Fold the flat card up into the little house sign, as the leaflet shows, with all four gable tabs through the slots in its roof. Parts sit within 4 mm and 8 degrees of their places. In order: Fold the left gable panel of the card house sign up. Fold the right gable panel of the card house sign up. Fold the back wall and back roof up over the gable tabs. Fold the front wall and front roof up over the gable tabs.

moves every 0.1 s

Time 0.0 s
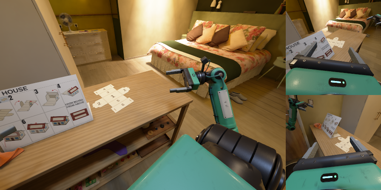C540 R527573365401514500497475597110e602633305 L396561299533519592590524463110e372628198

R500499499 L500499499
B500496495
B501486482
B502473465
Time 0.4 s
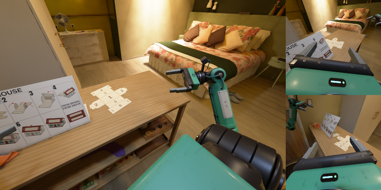C539 R527572365401515500497475597110e602633307 L396561299533518593590524463110e372628196

B503461450
B503452439
B503447432
L502499498 B503448432
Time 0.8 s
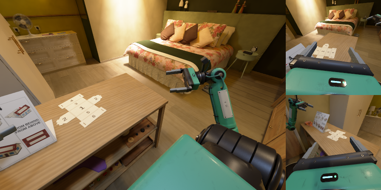C540 R527573365401514500497476597110e598633305 L396561299533519592590524463110e370627192

B503452437
B502460448
B502471462
B501485480
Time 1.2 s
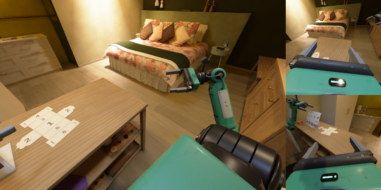C540 R526573365401514500497476597110e600633304 L395560298533519592590524463110e370628195

hold
hold
hold
hold
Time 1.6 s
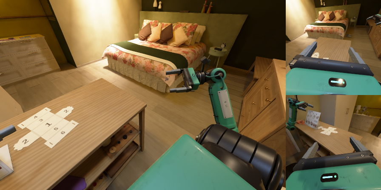C540 R527573365401514500497475597110e603633306 L396561299533519592590524463110e372628198

hold
hold
hold
hold
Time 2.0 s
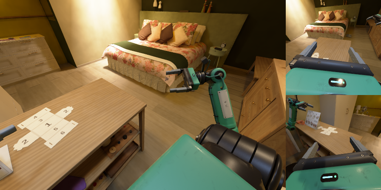C540 R527573365401514500497476597110e602633305 L396561299533519592590524463110e372628198

hold
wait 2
R499500500499500500500
R497501501497500500500
R494503504495500500500e494502505
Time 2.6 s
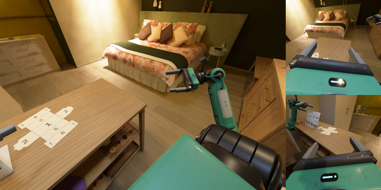C540 R526573366401514500497477597110e603633306 L396561299533519592590524463110e372628198

R490506507492500500500e490504508
R486508509489500500500e488505510
R482510511486500500500e487505512
R478511513483500499500e484505514
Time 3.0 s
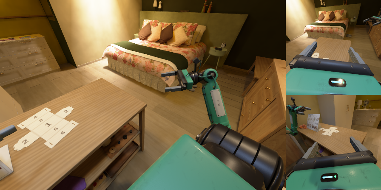C540 R521577370401514498496493600110e598635309 L396561299533519592590524463110e372628198

R473513514481500498500e482505516
R468515514480500498500e480505517
R463517514479500497500e477506518
R457518513478500497500e473505520
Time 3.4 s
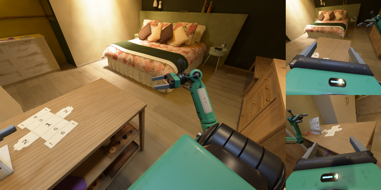C540 R508583376402516493496522598110e589637316 L396561299533519592590524463110e372628197

R451519510479499496500e470504521
R446519507479498494500e468503522
R440519504479498493500e465501524
R435518500481497492500e463499524
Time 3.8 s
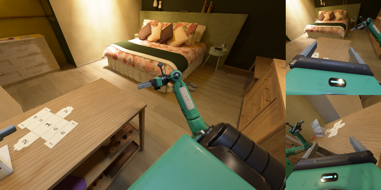C540 R485592380403520484497551586110e576638325 L396561299533519592590524463110e372628197

R430518493483496492500e459498524
R425515486487496491500e456497523
R422514480490495491500e453495522
R420512474492495490500e452491523
